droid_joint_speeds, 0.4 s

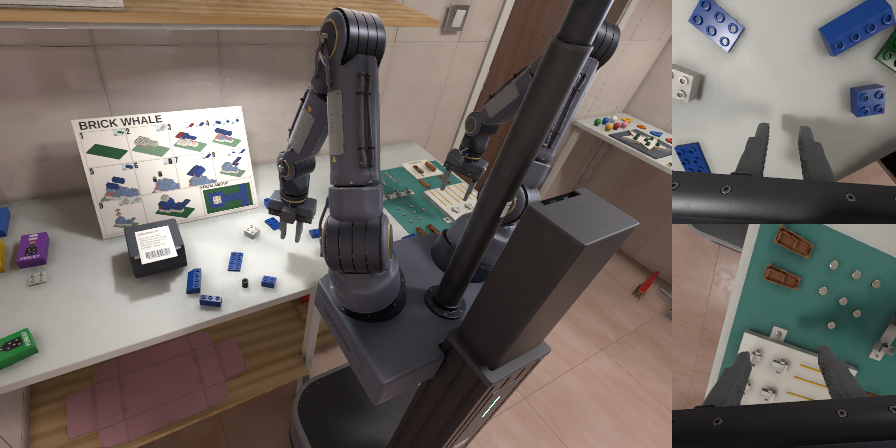R joints -12 11 -37 130 -21 34 57, 300 -328 922, 0 0 -100, 90 43 0, 66. L joints -37 40 -44 129 19 21 123, 344 196 862, 0 0 -100, -65 -76 0, 29. Torso joints 538. Base. Camera -347 538 1551, 64 -44 -63, -47 -87 13

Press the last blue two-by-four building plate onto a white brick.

[0.00, 0.00, 0.00, 0.00, 0.00, 0.00, 0.00, 0.40, 0.71, -0.10, -0.09, -0.22, 0.02, 0.07, -0.31, 0.74, 0.000, 0.000, 0.000, 0.000]
